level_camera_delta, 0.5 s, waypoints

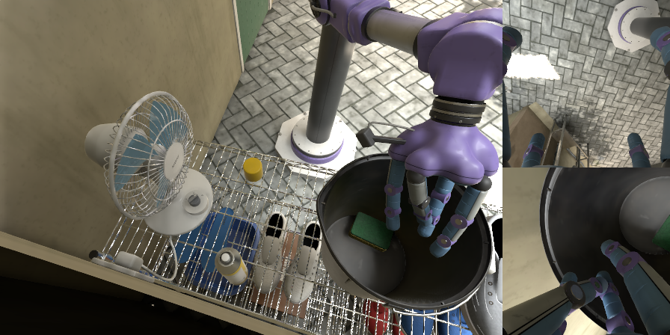R 235 477 141, -12 79 -60, 80 43 41, 0, tips 0 25 163, 37 5 190, -1 37 191, -37 4 191. L 676 318 734, 0 100 0, -100 0 -2, 195, tips 0 110 179, 110 0 179, 0 -110 179, -110 0 179. Camera 759, -7 87 49, 100 8 0

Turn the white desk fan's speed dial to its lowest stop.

R501500500500500500509t500481513i497495443m501498442r504496442 L500500500
